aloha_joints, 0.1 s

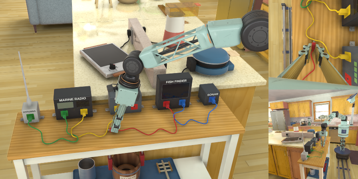R joints 23 74 43 5 48 -17, 1106 -434 29, 25 -4 -97, -15 -99 0, 14. Torso joints 236. Base. Camera 1235 668 916, -16 -83 -53, -98 19 1
[0.402, 1.300, 0.753, 0.084, 0.838, -0.295, 0.08, 0.236, 0.000, 0.000, 0.000]

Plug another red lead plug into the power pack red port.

[0.402, 1.298, 0.754, 0.084, 0.839, -0.295, 0.00, 0.236, 0.000, 0.000, 0.000]
